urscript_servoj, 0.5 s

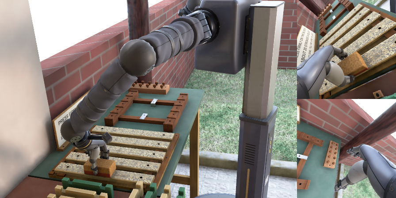R joints 45 70 -36 144 56 -91 61, 406 -253 285, 0 0 -100, 100 0 0, 96, tips 15 -12 123, 21 106 124, 4 106 125, -13 107 122, -28 104 102. L joints 67 94 -115 83 148 -54 -123, 276 525 40, 0 0 -100, -28 96 0, 48, tips 15 -14 124, 24 -77 125, 7 -77 125, -10 -43 56, -22 -42 51. Torso joints 773. Base. Camera -423 1211 691, 52 -76 -39, -83 -55 -5
servoj([0.7795, 1.2142, -0.6275, 2.5081, 0.9798, -1.5915, 1.0697]) # right
rq_move(0) # right
set_thumb([0.015, -0.012, 0.123]) # right
set_index([0.021, 0.106, 0.124]) # right
set_middle([0.004, 0.106, 0.125]) # right
set_ring([-0.013, 0.107, 0.122]) # right
set_little([-0.028, 0.104, 0.102]) # right
servoj([1.1650, 1.6419, -2.0023, 1.4536, 2.5866, -0.9373, -2.1396]) # left
rq_move(128) # left
set_thumb([0.015, -0.014, 0.124]) # left
set_index([0.024, -0.077, 0.125]) # left
set_middle([0.007, -0.077, 0.125]) # left
set_ring([-0.010, -0.043, 0.056]) # left
set_little([-0.022, -0.042, 0.051]) # left
set_torso([0.773])
set_base([0.000, 0.000, 0.0000])

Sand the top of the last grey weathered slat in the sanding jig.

servoj([0.7847, 1.1998, -0.6348, 2.5055, 0.9716, -1.6034, 1.0706]) # right
servoj([1.0715, 1.2146, -1.7986, 0.8002, 2.6465, -1.2244, -2.1312]) # left
rq_move(169) # left
set_thumb([0.019, -0.059, 0.109]) # left
set_index([0.022, -0.055, 0.120]) # left
set_middle([0.006, -0.055, 0.118]) # left
set_little([-0.021, -0.042, 0.051]) # left
set_torso([0.774])
set_base([0.000, 0.000, 0.0006])
